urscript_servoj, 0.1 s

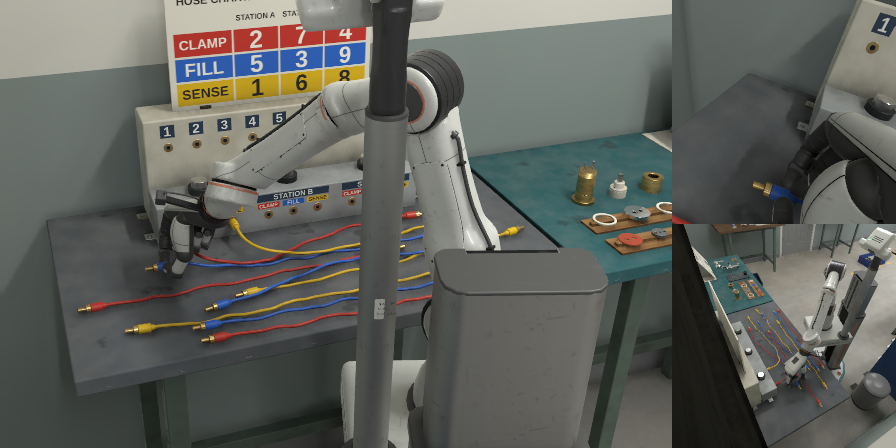R joints -56 11 120 -53 14 87, 404 514 23, -10 33 -94, 95 30 1, 0, tips 24 52 153, 26 82 156, 9 64 89, -14 60 80, -31 60 72. Torso joints 451. Base. Camera -1028 272 926, 87 -5 -49, -5 -100 2
servoj([-0.9778, 0.1970, 2.0876, -0.9281, 0.2467, 1.5201])
rq_move(255)
set_thumb([0.024, 0.052, 0.153])
set_index([0.026, 0.082, 0.156])
set_middle([0.009, 0.064, 0.089])
set_ring([-0.014, 0.060, 0.080])
set_little([-0.031, 0.060, 0.072])
set_torso([0.451])
set_base([0.000, 0.000, 0.0000])

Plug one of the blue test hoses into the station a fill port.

servoj([-1.0003, 0.1343, 2.0816, -0.9327, 0.3959, 1.5381])
set_thumb([0.025, 0.059, 0.151])
set_index([0.027, 0.075, 0.153])
set_middle([0.009, 0.064, 0.088])
set_ring([-0.015, 0.062, 0.079])
set_little([-0.031, 0.060, 0.071])
set_base([0.000, 0.000, 0.0002])
